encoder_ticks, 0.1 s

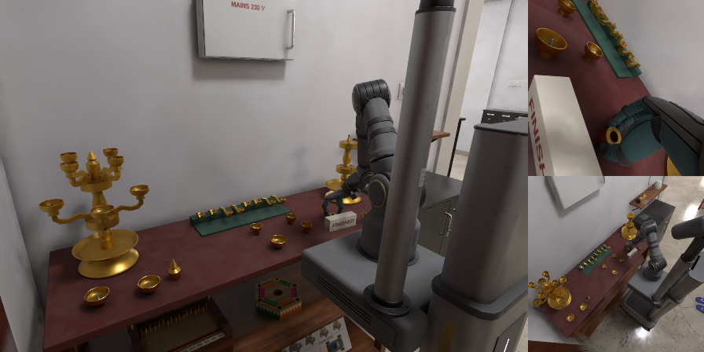R joints 17 32 -24 124 89 43 -137, 404 -154 15, 0 0 -100, 92 39 0, 20, tips 13 23 104, 20 55 105, 5 57 105. Torso joints 516. Base. Camera -350 631 523, 80 -51 -32, -53 -85 1
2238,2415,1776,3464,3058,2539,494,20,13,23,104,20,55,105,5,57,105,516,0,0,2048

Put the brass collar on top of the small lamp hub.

2231,2390,1767,3469,3032,2538,521,5,14,36,100,19,48,103,5,50,103,516,0,0,2048
